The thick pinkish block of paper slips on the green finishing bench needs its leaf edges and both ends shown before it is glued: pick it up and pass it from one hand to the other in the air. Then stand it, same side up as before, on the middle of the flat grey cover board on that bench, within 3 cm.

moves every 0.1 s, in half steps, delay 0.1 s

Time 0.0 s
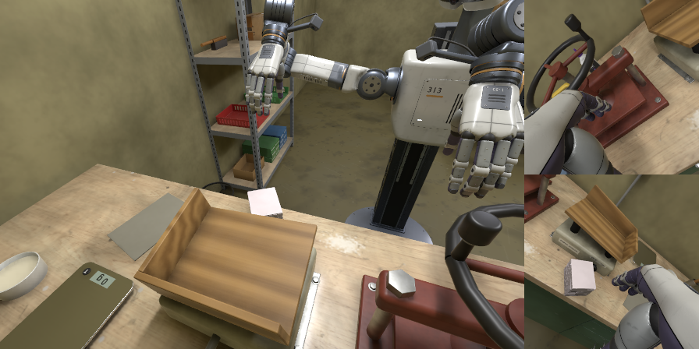C537 R503559409500600500459500409096t515488623i521606624m504606625r487607622l472604602e516555500 L580567337500600500541500591096t515512623i521394624m504394625r487393622l472396602e669542345

hold
R498504492499506498500
R494512481497516495500
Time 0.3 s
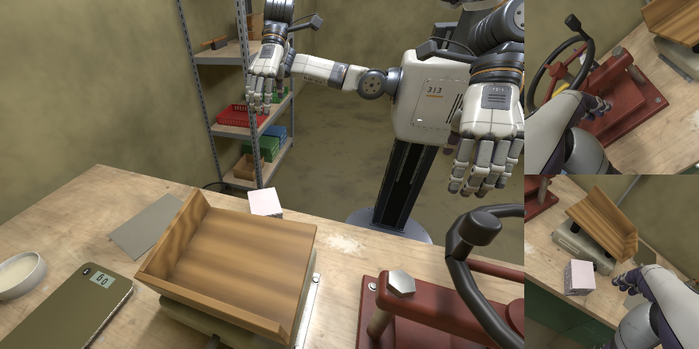C537 R503559409500600500459500409096t515488623i521606624m504606625r487607622l472604602e516555500 L580567337500600500541500591096t515512623i521394624m504394625r487393622l472396602e669542345

R490520466496526493500
R487524457494532490500
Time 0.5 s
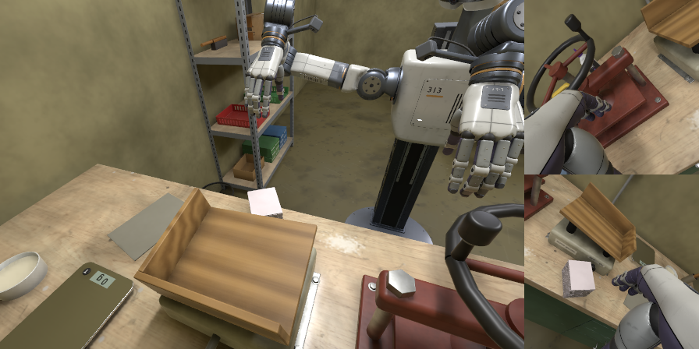C537 R503561406502600499453500412096t515488623i521606624m504606625r487607622l472604602e516554500 L580567337500600500541500591096t515512623i521394624m504394625r487393622l472396602e669542345

R487528452492536491500
R487528452491538489500
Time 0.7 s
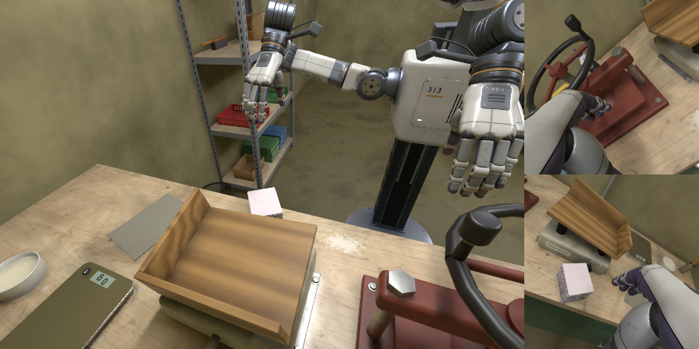C537 R501563402506600497443500418096t515488623i521606624m504606625r487607622l472604602e517551499 L580567337500600500541500591096t515512623i521394624m504394625r487393622l472396602e669542345

R487528452490538490500
R487528452490538490500
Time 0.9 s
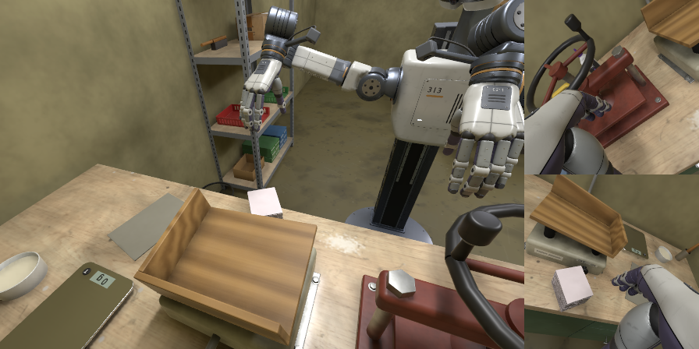C537 R500566397508599493433500426096t515488623i521606624m504606625r487607622l472604602e517547498 L580567337500600500541500591096t515512623i521394624m504394625r487393622l472396602e669542345

R487530452489538493500
R487530452489538493500
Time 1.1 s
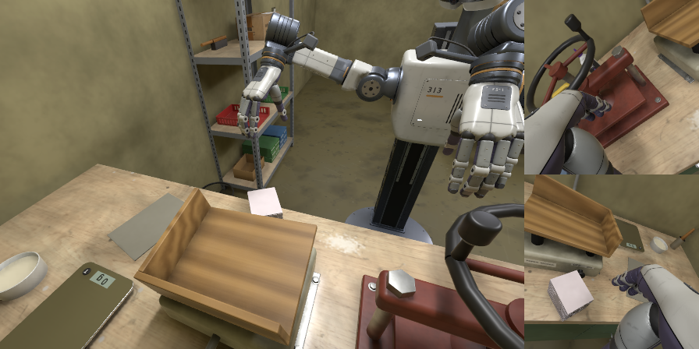C537 R499569392510599488424500435096t515488623i521606624m504606625r487607622l472604602e518543495 L580567337500600500541500591096t515512623i521394624m504394625r487393622l472396602e669542345

R487534452489538493500
R487540452487538494500
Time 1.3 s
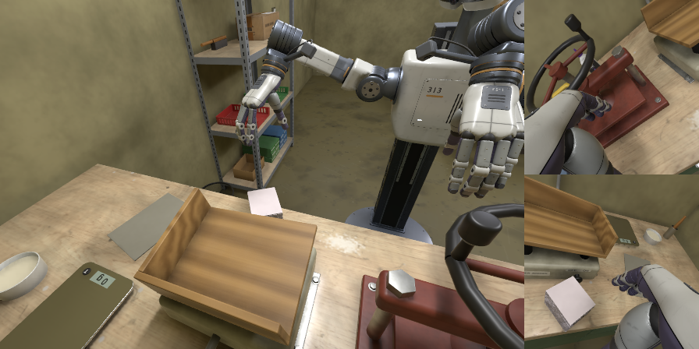C537 R498572387511598483416500446096t515488623i521606624m504606625r487607622l472604602e518539492 L580567337500600500541500591096t515512623i521394624m504394625r487393622l472396602e669542345

R487550452488538495500
R487558452486538496500
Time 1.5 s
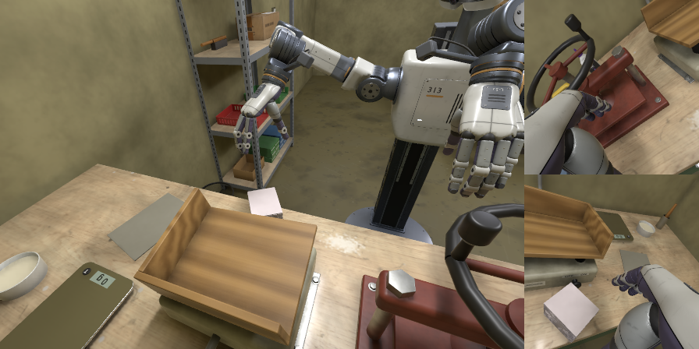C537 R496576382511597478410500457096t515488623i521606624m504606625r487607622l472604602e519535488 L580567337500600500541500591096t515512623i521394624m504394625r487393622l472396602e669542345

R489570456488536495500
R493580463489530497500
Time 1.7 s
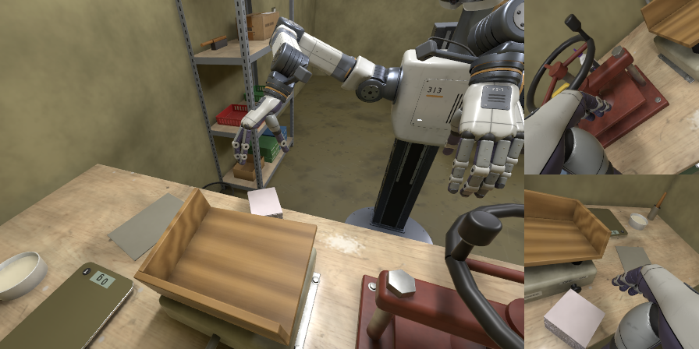C537 R495582377509596472405500469096t515488623i521606624m504606625r487607622l472604602e519533483 L580567337500600500541500591096t515512623i521394624m504394625r487393622l472396602e669542345

R494578473492522498500
R495568482493516499500
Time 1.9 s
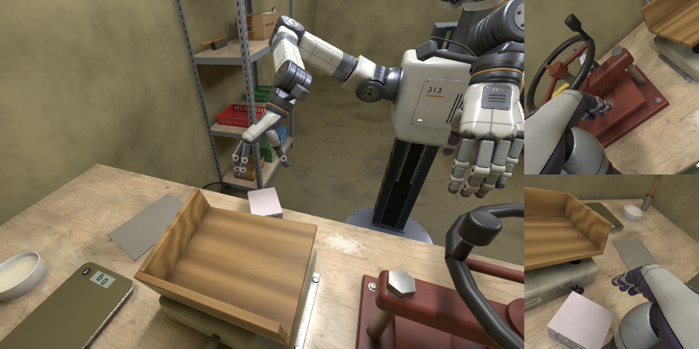C537 R494590373507595469402500478096t515488623i521606624m504606625r487607622l472604602e518531478 L580567337500600500541500591096t515512623i521394624m504394625r487393622l472396602e669542345

R497544490
hold
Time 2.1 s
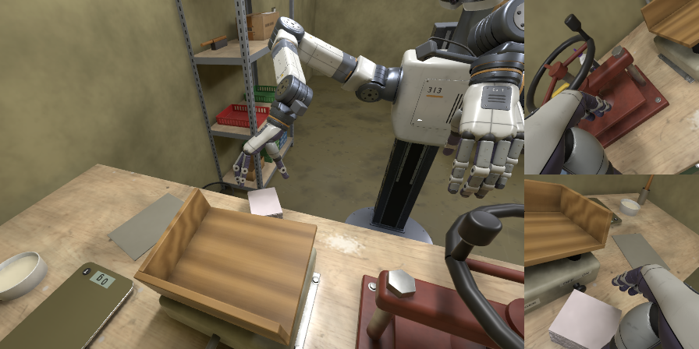C537 R494597372506594467401500483096t515488623i521606624m504606625r487607622l472604602e518532474 L580567337500600500541500591096t515512623i521394624m504394625r487393622l472396602e669542345

hold
hold
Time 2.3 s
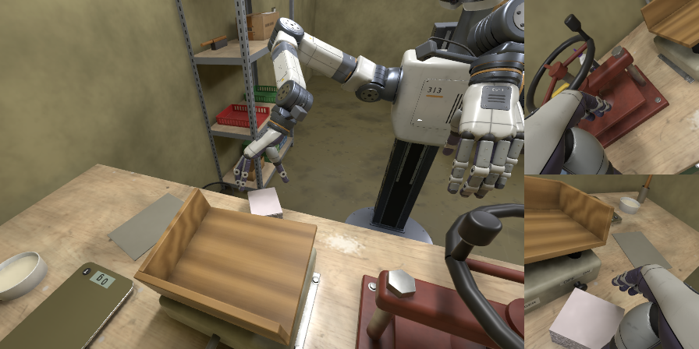C537 R494598371506594466401500483096t515488623i521606624m504606625r487607622l472604602e517532473 L580567337500600500541500591096t515512623i521394624m504394625r487393622l472396602e669542345

hold
R496526498500502500500
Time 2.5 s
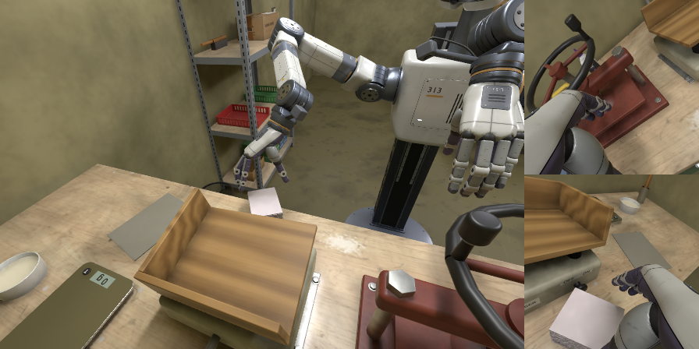C537 R494598372506594466401500483096t515488623i521606624m504606625r487607622l472604602e517532473 L580567337500600500541500591096t515512623i521394624m504394625r487393622l472396602e669542345

R491552496
R491572496
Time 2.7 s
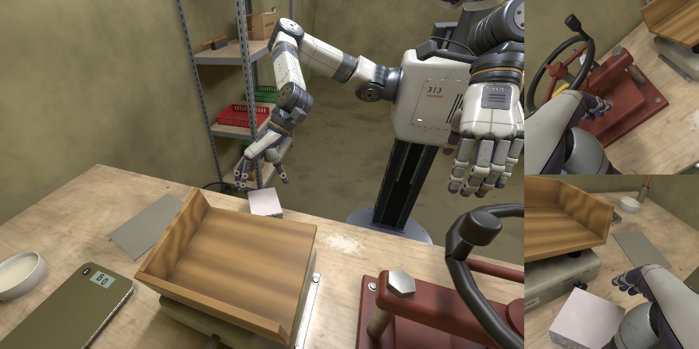C537 R493601371505594466401500484096t515488623i521606624m504606625r487607622l472604602e517533473 L580567337500600500541500591096t515512623i521394624m504394625r487393622l472396602e669542345

R494572497
R497562499
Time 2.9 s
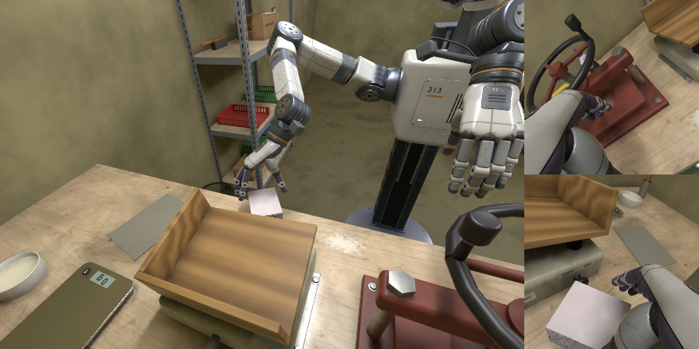C537 R492608371505594466401500484096t515488623i521606624m504606625r487607622l472604602e516535470 L580567337500600500541500591096t515512623i521394624m504394625r487393622l472396602e669542345

R498546501
R500526500
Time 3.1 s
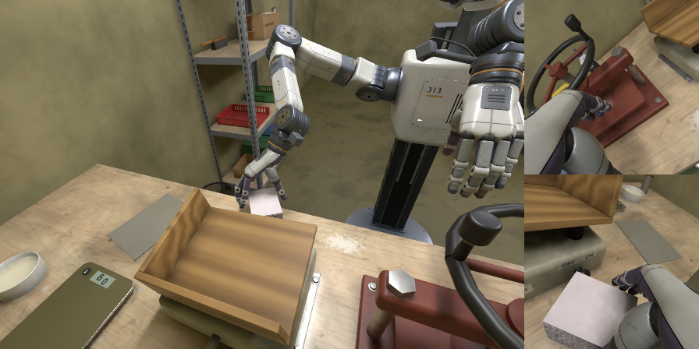C537 R492614371505594466401500484096t515488623i521606624m504606625r487607622l472604602e515537468 L580567337500600500541500591096t515512623i521394624m504394625r487393622l472396602e669542345

hold
hold
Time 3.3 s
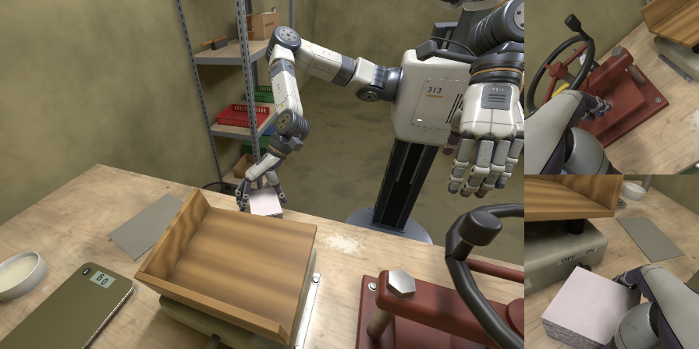C537 R492616371505594466401500484096t515488623i521606624m504606625r487607622l472604602e514538468 L580567337500600500541500591096t515512623i521394624m504394625r487393622l472396602e669542345

R500498500
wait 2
Rt500505501i500495501m500495500r500495500l500497502
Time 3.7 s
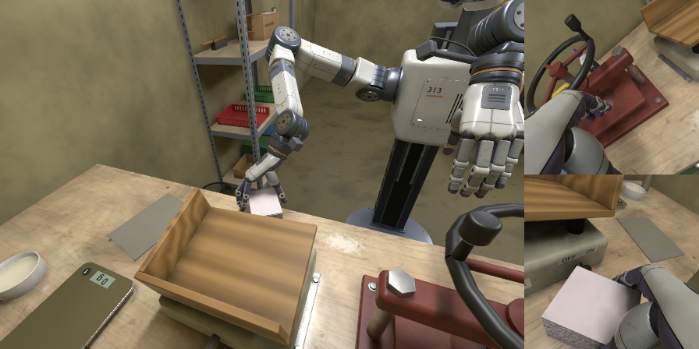C537 R492616371505594466401500484096t515488623i521606624m504606625r487607622l472604602e514538467 L580567337500600500541500591096t515512623i521394624m504394625r487393622l472396602e669542345

hold
Ri500493501m500495500r500495500l500497502
Rt500507500i500494500m500495500r500495500l500496502
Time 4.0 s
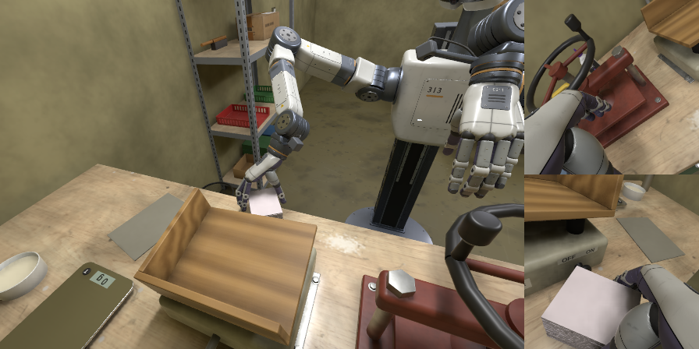C537 R492616371505594466401500484095t515492624i521601625m504603625r488603622l472602604e514538468 L580567337500600500541500591096t515512623i521394624m504394625r487393622l472396602e669542345

Ri500495500m500495500r500495500
Rt500506500i500496500m500495500r500495500l500497502
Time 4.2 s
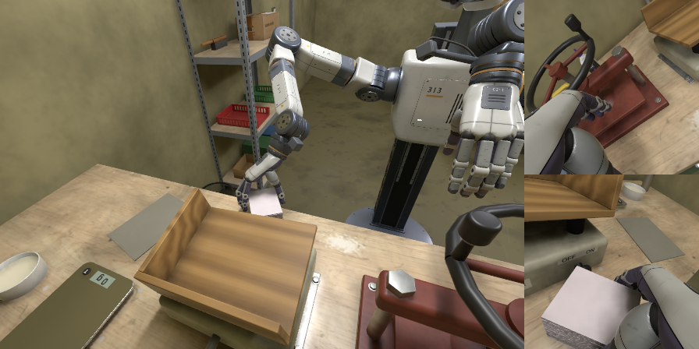C537 R492616371505594466401500484090t515494624i521597626m504600625r488600622l472600604e514538467 L580567337500600500541500591096t515512623i521394624m504394625r487393622l472396602e669542345

Rt500506500i500495500m500495500r500495500
Rt500507500i500495500m500495500r500495500l500498501
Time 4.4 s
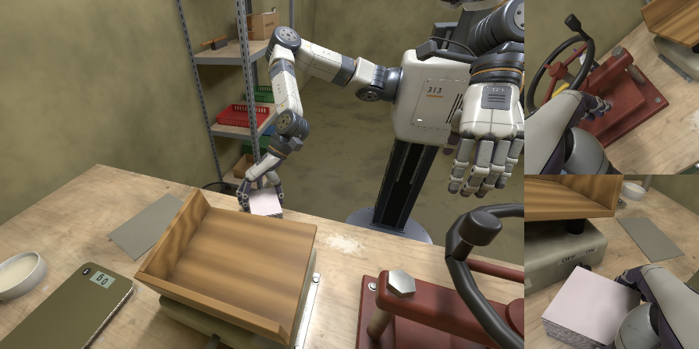C537 R492616371505594466401500484082t515499624i521595625m504597625r488597622l472598605e514538467 L580567337500600500541500591096t515512623i521394624m504394625r487393622l472396602e669542345

Rt500502500i500496500m500495500r500495500l501495502
Ri500501500m500495500r500495500l500495502
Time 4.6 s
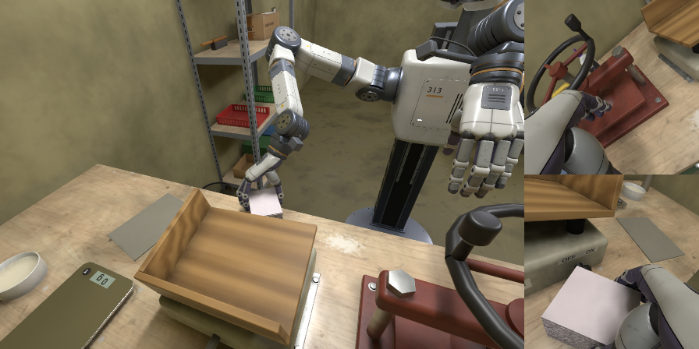C537 R492616371505594466401500484077t515501624i521592625m504594625r488594622l472596607e514538467 L580567337500600500541500591096t515512623i521394624m504394625r487393622l472396602e669542345

Rm500495500r500495500
Rt500510501i500496500m500499500r500499500l500495501
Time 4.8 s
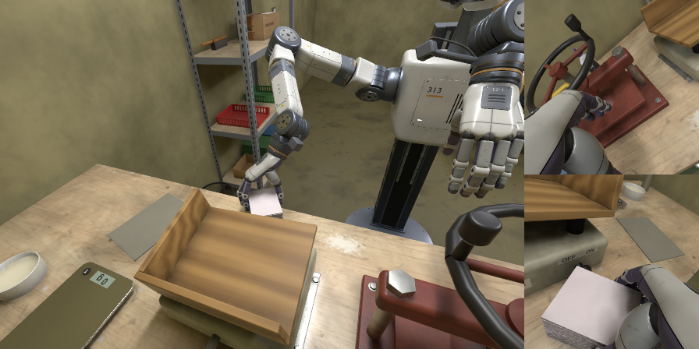C537 R492616371505594466401500484076t515500624i521592625m504591625r488591622l472592608e514538467 L580567337500600500541500591096t515512623i521394624m504394625r487393622l472396602e669542345

Rt500523500i500489500m500497500r500498500
Rt501535497i500483500m500494499r500497500
R500496500t502536496i500483500m500491499
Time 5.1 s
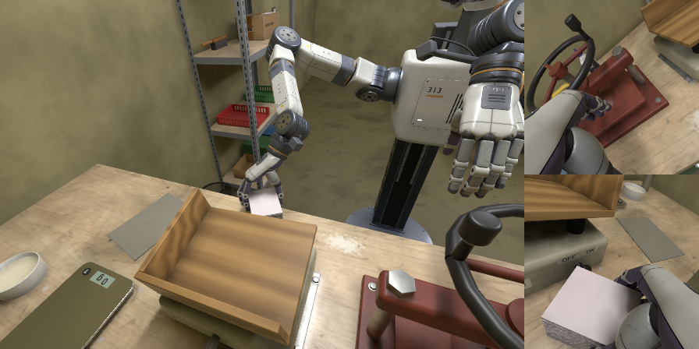C537 R492616371505594466401500484073t515503624i521591625m504591625r487591621l472588609e514538467 L580567337500600500541500591096t515512623i521394624m504394625r487393622l472396602e669542345

R498474501i499482500m500490499r500495500
R502446499500498500500 L498500501
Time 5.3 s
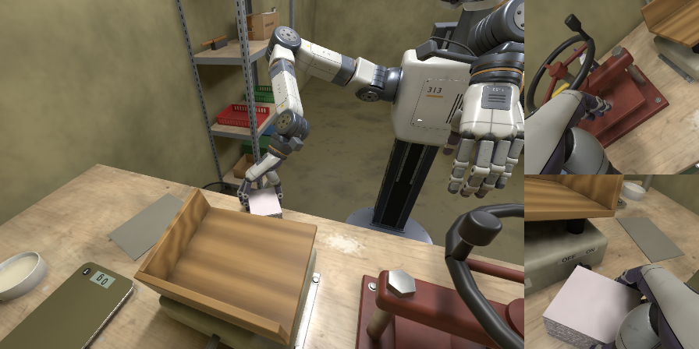C537 R492616371505594466401500484072t515504624i521591625m504592625r487592621l472588609e514538468 L580567337500600500541500591096t515512623i521394624m504394625r487393622l472396602e669542345

R510416494500490500500 L491500505503500505500
R524402489500478500500t501534496i500481500 L481500511505500513500
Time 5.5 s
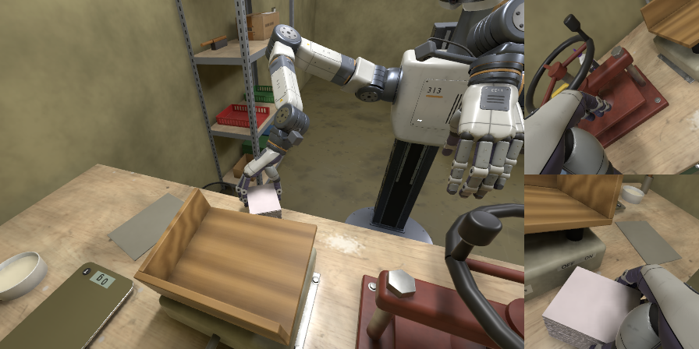C537 R492610371506594467401500483072t515504624i520591625m504592625r487592621l472588609e515537469 L580568337500600500541500591096t515512623i521394624m504394625r487393622l472396602e669542345

R532414484500468500500 L470504517509500520500
R537440481499462498500 L463506519512500525500
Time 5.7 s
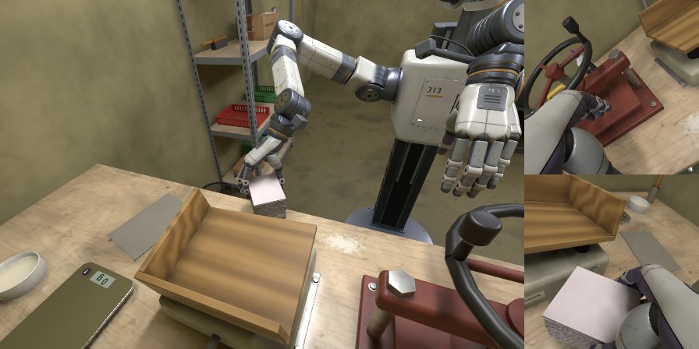C537 R495600369508594467403500475072t515504624i520591625m504592625r487592621l472588609e516534472 L577568339495600502541500591096t515512623i521394624m504394625r487393622l472396602e669543345

R539464480499460498500 L456506520513500527500
R539476480498460501500 L454506520511500528500
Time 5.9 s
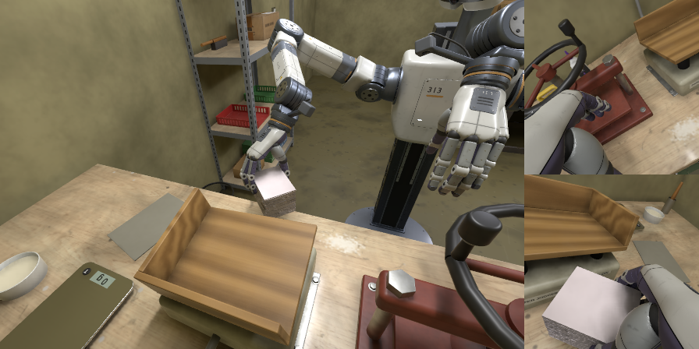C537 R499596368513594469407501462072t515504624i521591626m504592625r487592621l472588609e517533474 L573568341486599507541500591096t515512623i521394624m504394625r487393622l472396602e668546344

R541480479498458501500 L455506521511500528500
R543482478499458498500 L456506523512500530500
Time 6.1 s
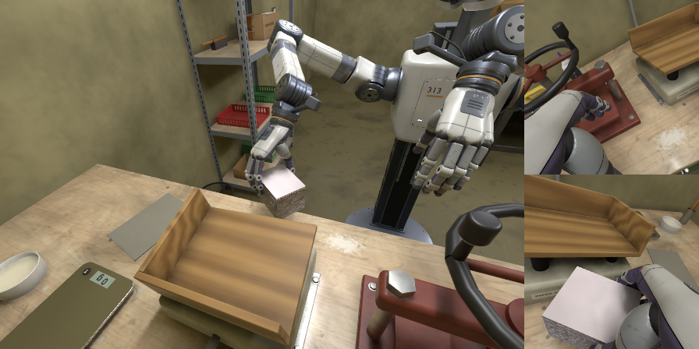C537 R503594366517594471414500450072t515504624i521591626m504592625r487592621l472588609e517534475 L568569343477597511541500591096t515512623i521394624m504394625r487393622l472396602e667548344

R543482478499458498500 L456506523514500529500
R541482479500460500500 L455506521513500527500e494526497
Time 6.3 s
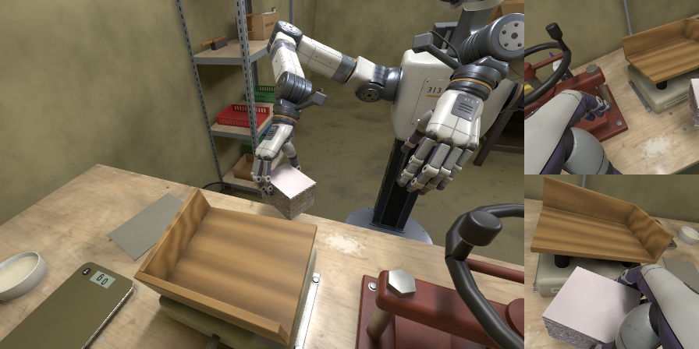C537 R507592363522594474422501438072t515504624i521591626m504592625r487592621l472588609e516534475 L563569345467593515541500591096t515512623i521394624m504394625r487393622l472396602e666552343

R541482479498460501500 L456506520513500527500
R541482479497460499500 L459508521510500526500
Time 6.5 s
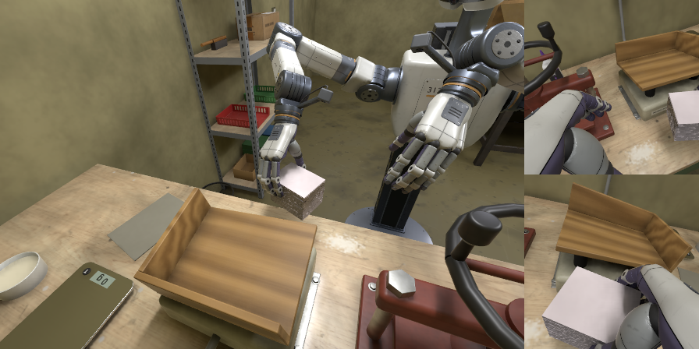C537 R512591361525594477431500427072t515504624i521591626m504592625r487592621l472588609e516535474 L558570347459589519541500591096t515512623i521394624m504394625r487393622l472396602e665554343

R539484480499462498500 L463506519509500525500
R536484482500464500500 L466506517510500522500
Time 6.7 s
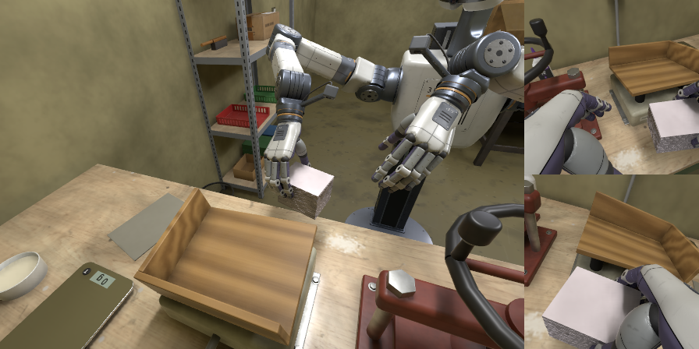C537 R516589359528594480442500419072t515504624i521591626m504592625r487592621l472588609e516536473 L553570349451584522541500591096t515512623i521394624m504394625r487393622l472396602e664557343

R529486486500470500500 L471504514508500518500
R522490490499478498500 L478504510506500515500
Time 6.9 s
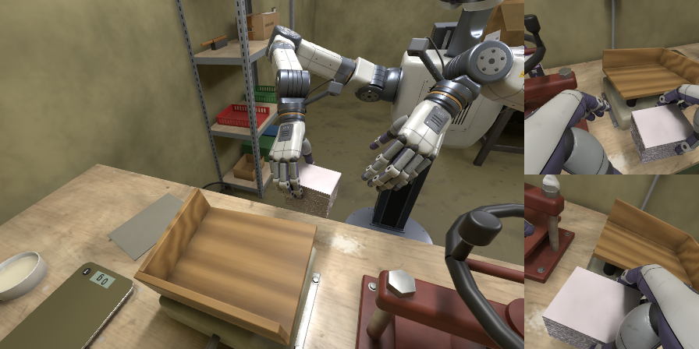C537 R519588358530594484452500412072t515504624i521591626m504592625r487592621l472588609e515537471 L550571351445580525541500591096t515512623i521394624m504394625r487393622l472396602e663560343

R513492495499488498500 L488500507
hold
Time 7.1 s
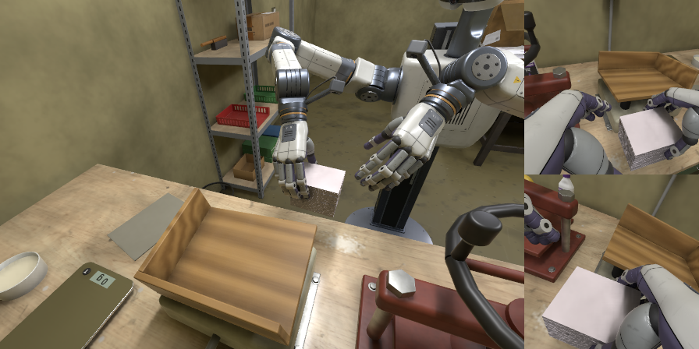C537 R521587357531594486458500409072t515504624i521591626m504592625r487592621l472588609e515537469 L548571352442577526541500591096t515512623i521394624m504394625r487393622l472396602e662562343

hold
hold
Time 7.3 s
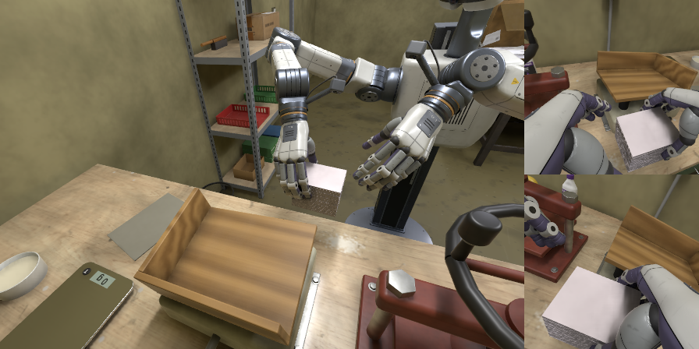C537 R522587357531594486459500409072t515504624i521591626m504592625r487592621l472588609e515537469 L547571352442577526541500591096t515512623i521394624m504394625r487393622l472396602e662563343

hold
R500498500
B500498500
Rt500534495r501494500 B500492500
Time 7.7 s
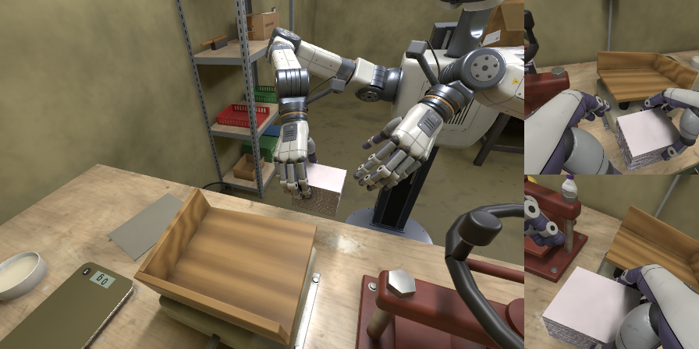C537 R522587357531594486459500409072t515504624i521591626m504592625r487592621l472588609e515538469 L547571352442577526541500591096t515512623i521394624m504394625r487393622l472396602e662563343

B500483499
B501473499
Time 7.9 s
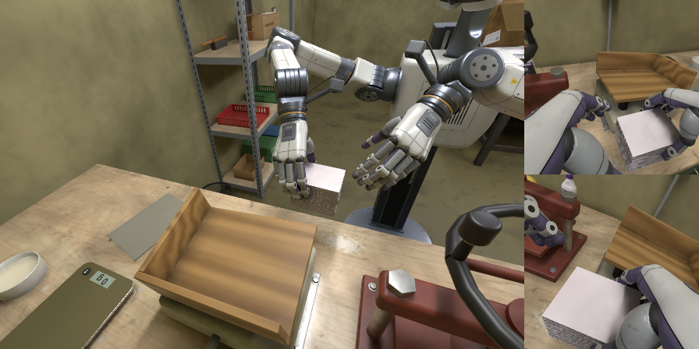C537 R520587357531594486459500409072t515504624i521591626m504592625r487592621l472588609e514538469 L546571353441577526541500591096t515512623i521394624m504394625r487393622l472396602e661563343

B501464499
B501456498
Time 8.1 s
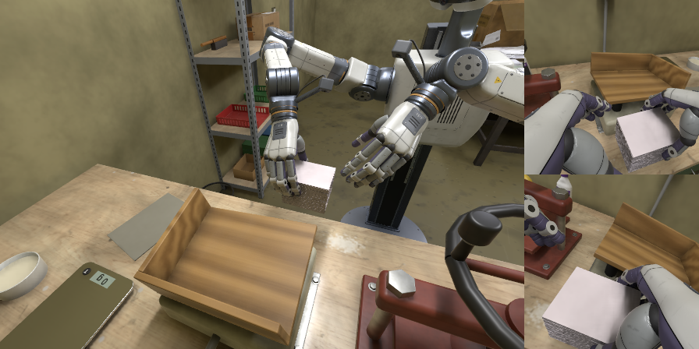C537 R514587360531594486459500409072t514504624i521591626m504592625r487592621l472588609e509537471 L540571355441577526541500591096t515512623i521394624m504394625r487393622l472396602e656563345

B502449498
B502442498
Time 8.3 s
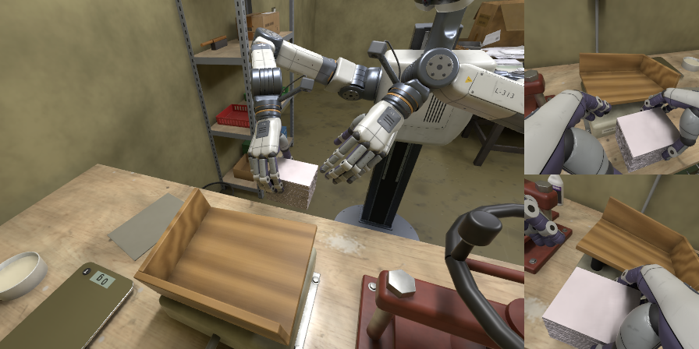C537 R505587364531594486458500409072t514504624i521591626m504592625r487592621l472588609e501537475 L530571359442577527542500591096t515512623i521394624m504394625r487393622l472396602e648563349

B502437498
B502433497
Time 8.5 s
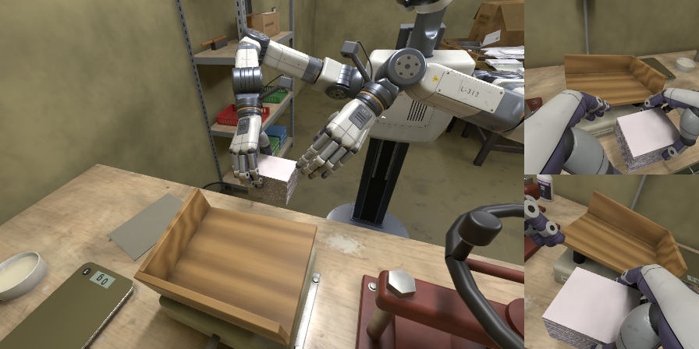C537 R493587369531594486458500409072t514504624i521591626m504592625r487592621l472588609e489537480 L519571364442577527542500591096t515512623i521394624m504394625r487393622l472396602e636563353

B502430497
B503429497
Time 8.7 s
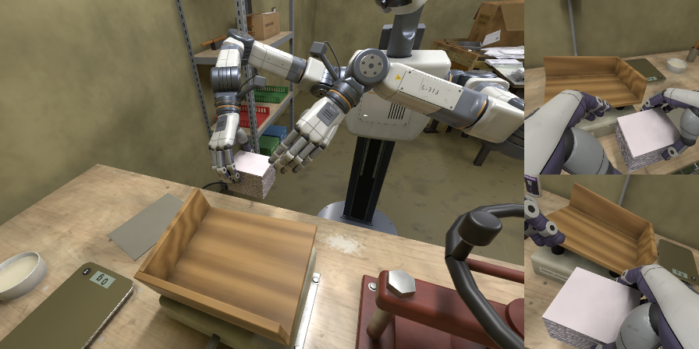C537 R479587376531594486458500409072t514504624i521591626m504592625r487592621l472588609e477537486 L504571371442577527542500591096t515512623i521394624m504394625r487393622l472396602e623563359

B503429498
B503429498
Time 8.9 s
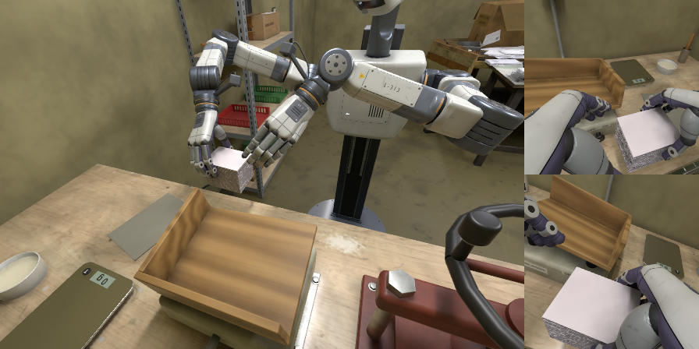C537 R464587382531594485457500410072t514504624i521591626m504592625r487592621l472588609e463538493 L490571377442577527543500590096t515512623i521394624m504394625r487393622l472396602e608563364

B503432498
B503436497
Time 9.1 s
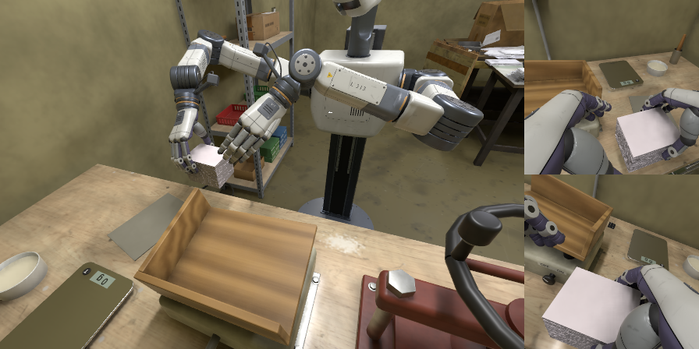C537 R450587388531594485457500410072t514504624i521591626m504592625r487592621l472588609e448538499 L476571383442577527543500590096t515512623i521394624m504394625r487393622l472396602e594563370

B503439497
Rt502534496 B502444498
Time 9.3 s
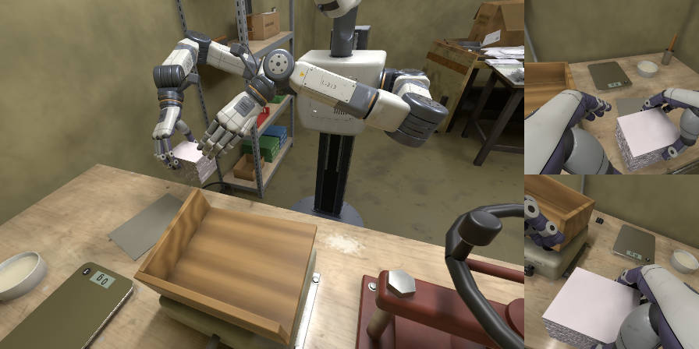C537 R437587394531594485457500410072t514504624i521591626m504592625r487592621l472588609e436538505 L463571389442577527543500590096t515512623i521394624m504394625r487393622l472396602e581563375

B502452498
B502459498
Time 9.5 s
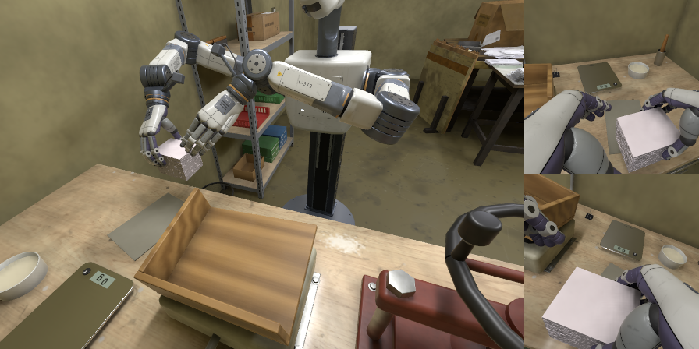C537 R426587399531594485456500410072t514504624i521591626m504592625r487592621l472588609e425538510 L451571394442577528543500590096t515512623i521394624m504394625r487393622l472396602e569563380

B502468499
B502476500
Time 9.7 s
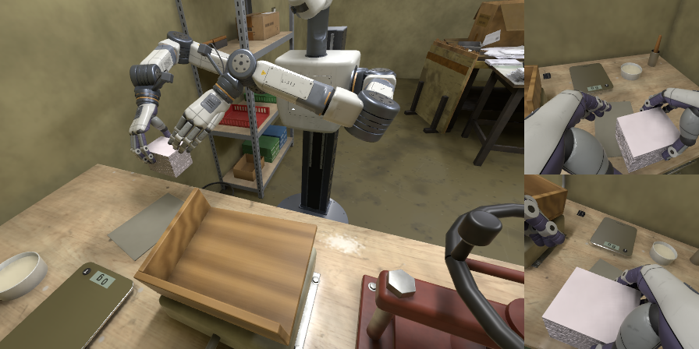C537 R418587403531594485456500410072t514504624i521591626m504592625r487592621l472588609e416538514 L444571397443577528544500590096t515512623i521394624m504394625r487393622l472396602e560563384

B501485500
hold
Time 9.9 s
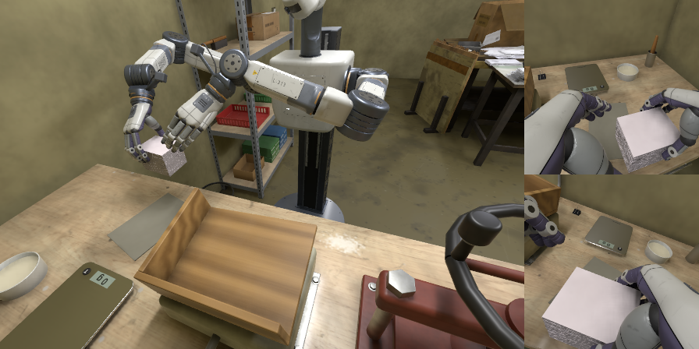C537 R414587404531594485456500410072t514504624i521591626m504592625r487592621l472588609e411538516 L439571399442577528544500590096t515512623i521394624m504394625r487393622l472396602e555563386

hold
hold
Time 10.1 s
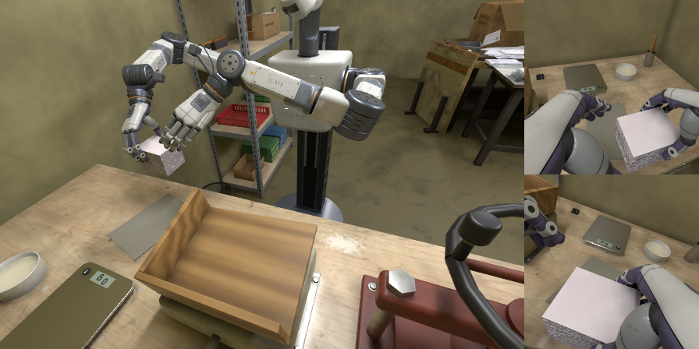C537 R413587405531594485456500410072t514504624i521591626m504592625r487592621l472588609e410538517 L439571399443577528544500590096t515512623i521394624m504394625r487393622l472396602e553563386

hold
hold
